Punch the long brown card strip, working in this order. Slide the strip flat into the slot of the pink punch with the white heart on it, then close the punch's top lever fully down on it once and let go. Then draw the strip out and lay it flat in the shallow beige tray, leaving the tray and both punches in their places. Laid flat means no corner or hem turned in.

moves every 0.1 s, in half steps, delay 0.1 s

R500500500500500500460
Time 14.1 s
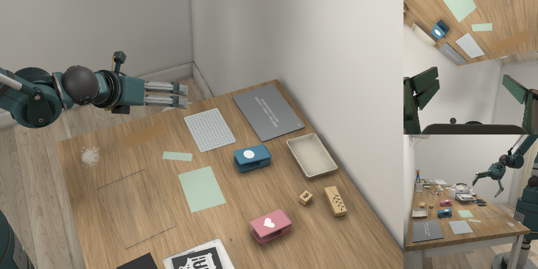C549 R463741490549568555413534536164e327581406

R497502501497496497460
R497504503491490490460
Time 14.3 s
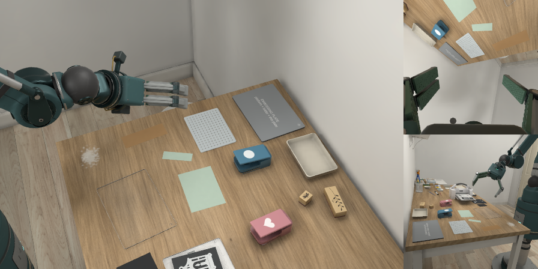C549 R463741490549568555413534535164e327581406

R496508505482480481500
R492512508471468472500
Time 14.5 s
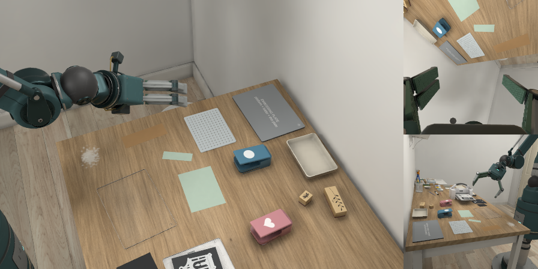C549 R462742490550568554413540529157e327581406

R488516512462458462460
R486520513452450455460
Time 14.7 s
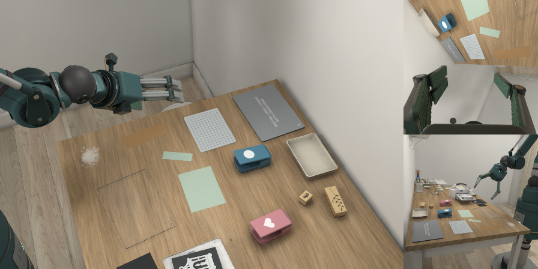C549 R462743491551568553416554511119e328581406

R485522515446446453460
R485520515446444453460
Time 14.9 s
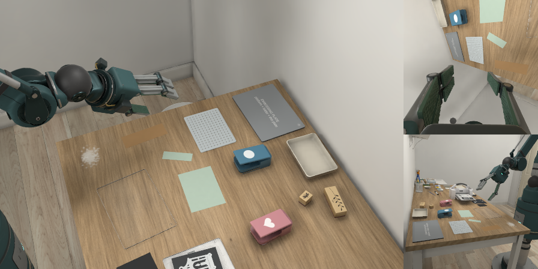C549 R460746493553569550428568483084e330581407

R483522514445442457460
R483522514444442458463
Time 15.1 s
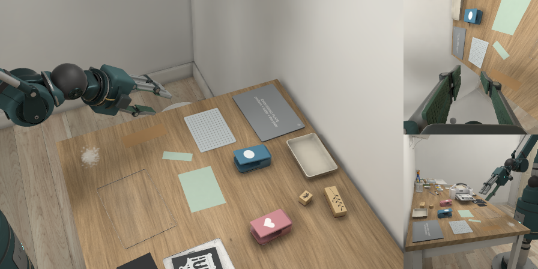C549 R458748495556569547449573454050e332581408

R485522515444442458500
R485522515441442459500
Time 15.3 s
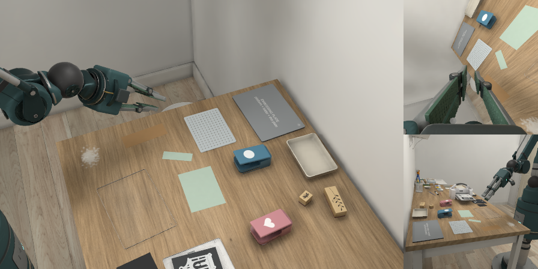C549 R456751496557569544474567430020e334581409

R485522515440442461500
R485522515440442463500
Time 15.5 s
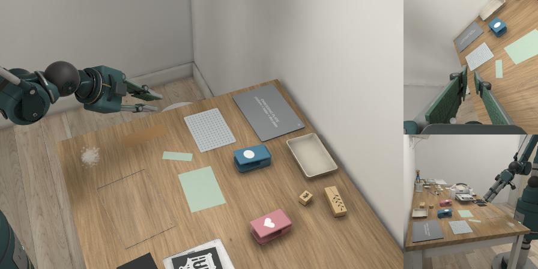C549 R454753498559569541501550414020e337581411

R485522515439442465500
R485522515440440468500
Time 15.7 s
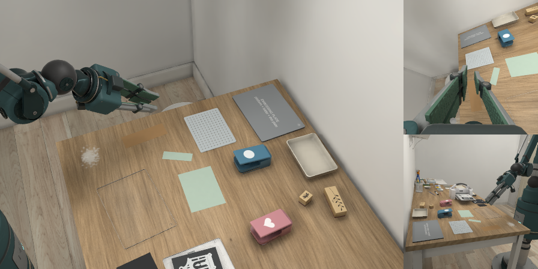C549 R453756500561570538527527408020e340581414

R485522515437440469500
R485522515437440469500
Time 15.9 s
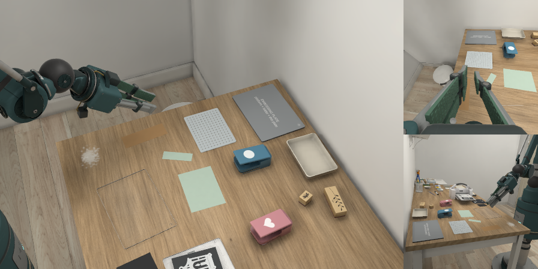C549 R451758501562570536550500413020e343581417

R485522515437440470500
R487522516436440472500
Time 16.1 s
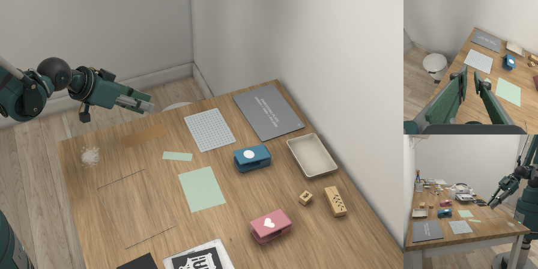C549 R449761503563570533566473430020e346581420

R486522518435442474500
R488522519437442475500
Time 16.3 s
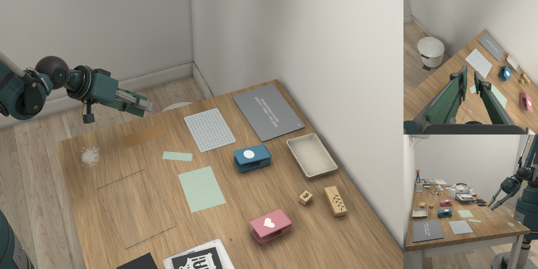C549 R448763505564571529575450456020e349582425

R487520516441444479500
R490518513448452484500
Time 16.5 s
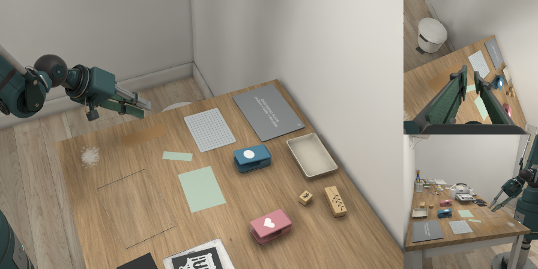C549 R446765507565571527575436487020e351583429

R492514509459464489500
R495510507475476493500
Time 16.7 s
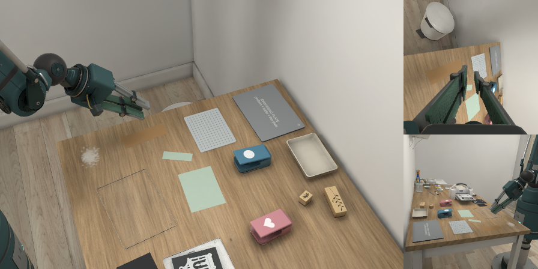C549 R445767508565572524571431512020e353584433

R497504503486488496500
hold
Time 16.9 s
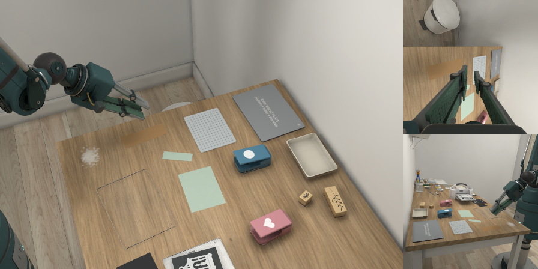C549 R445768508565572523568430523020e354584435

hold
hold
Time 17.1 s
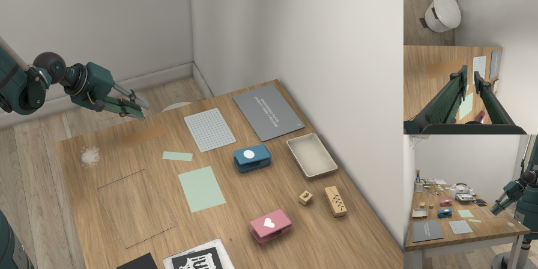C549 R445768509566572523568431524020e354584435

R500506500e499504497
R500518500e499518497
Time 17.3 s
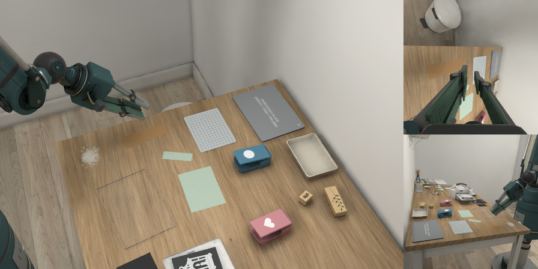C549 R445768509565572523568431524020e354584435

R500534500e498534495
R500544500e503542503
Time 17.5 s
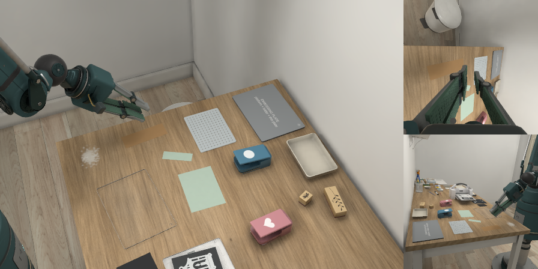C549 R445771509565572523568431524020e354586436

R502550501e510544511
R500546500e506542507
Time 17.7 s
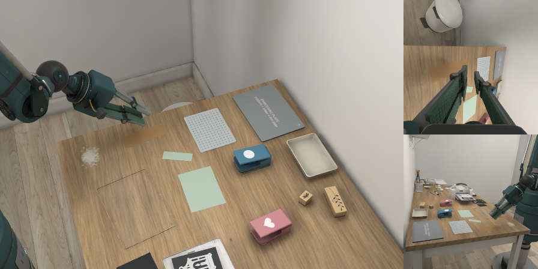C549 R445776509565572523568431524020e355590437

R500540500e498540495
R498538499e495538491
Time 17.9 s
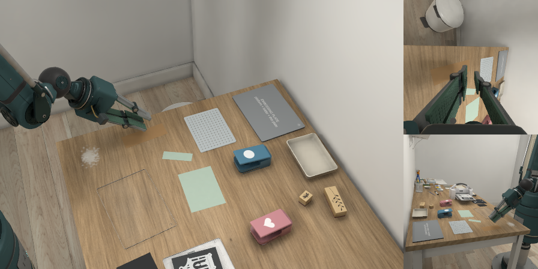C549 R445781509566572523568430524020e356595438

R500536500e496536494
R500526500e487532479
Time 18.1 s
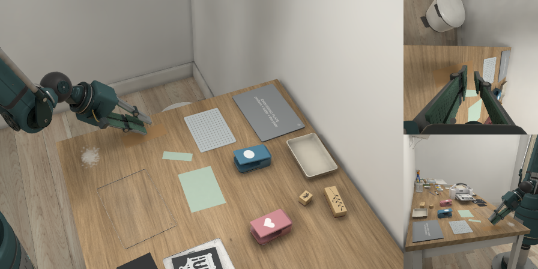C549 R445786508565572523568431524020e356600438

Re483518478
hold
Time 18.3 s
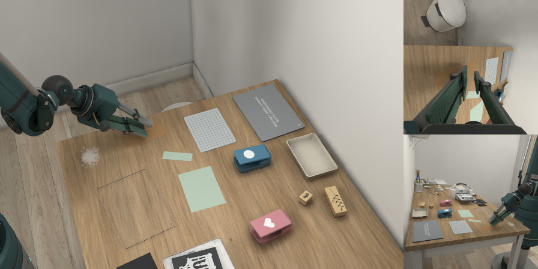C549 R445788508565572523568431524020e355603437

R500500500
hold
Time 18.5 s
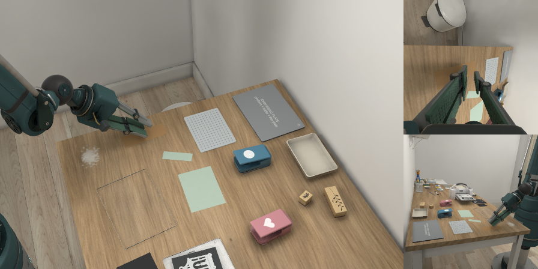C549 R445788508565572523568431524020e354604435

hold
R502510501500498500500
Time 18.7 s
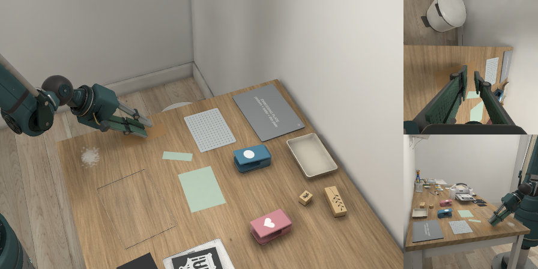C549 R445788509565572523568431524020e354604435

R503518503
R503522503500498500500
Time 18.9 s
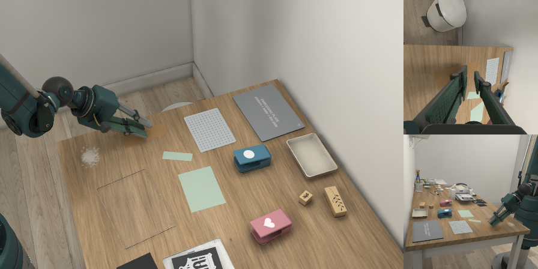C549 R445789509565572524568431524020e355604436

R502522501
R502518501
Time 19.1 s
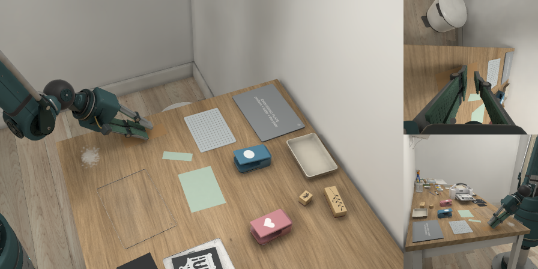C549 R445792509565572524567430525020e358605440

R500512500
R498506504499508502500
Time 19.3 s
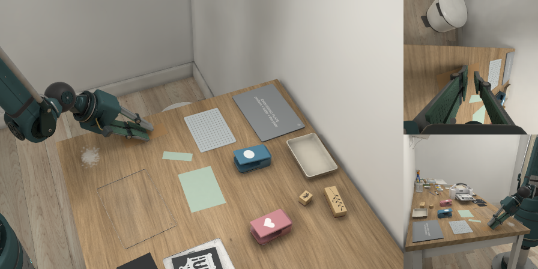C549 R445793509565572524567430525018e360606443

R499504508499520502500
R496504515500530500500
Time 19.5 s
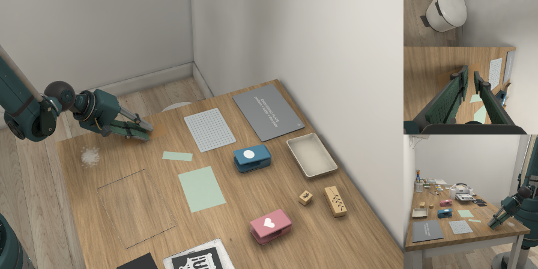C549 R445793509566572522568430522018e360607444

R494504519500538500500
R493502521499542497500
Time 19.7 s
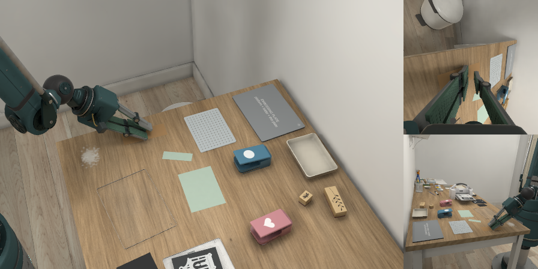C549 R444794511569572513570430513018e360607447

R491502520499544497500
R493504521498544499500
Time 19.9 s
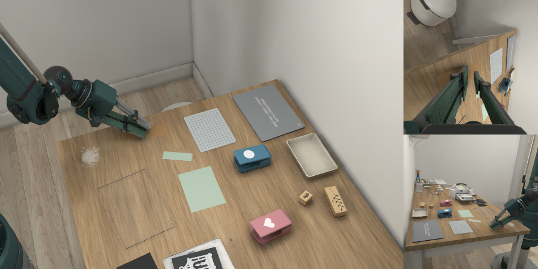C549 R444793513571571502571429502018e359609452

R494504519498544499500
R493502521499544497500
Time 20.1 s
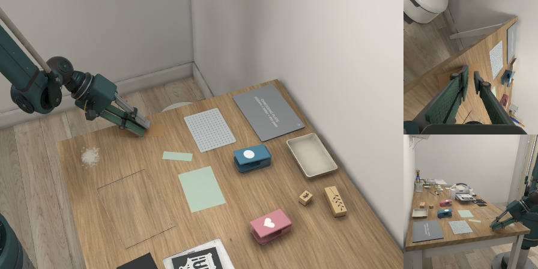C549 R443794515570570490570429490018e359611458

R493502521499544497500
R493502521500542500500
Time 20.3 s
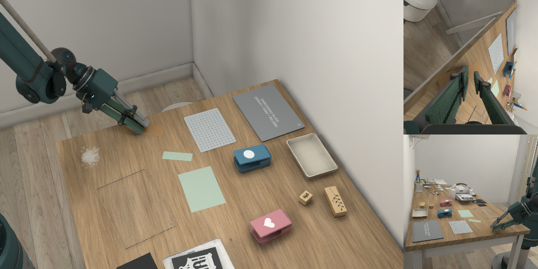C549 R442793517569569479566428479018e360613464

R493502521498542499500
R491502520498544499500
